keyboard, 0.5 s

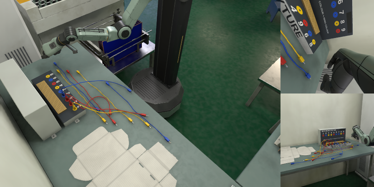R -608 894 1064, -43 76 48, -78 -5 -62, 13, tips 23 34 129, 23 79 130, 8 52 89, -13 48 80. Base. Camera 1761, 0 78 63, 100 0 0

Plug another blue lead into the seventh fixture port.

> a12 f48 w24 i9 q3 j5
